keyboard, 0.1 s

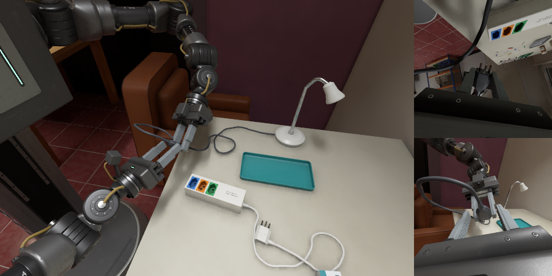R -110 413 415, 60 -8 79, 71 -42 -57, 58. L -83 428 437, -33 52 -79, 71 -42 -57, 34. Camera 569, -1 67 74, 100 2 0

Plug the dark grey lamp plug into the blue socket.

R> d2 w3 L> x10
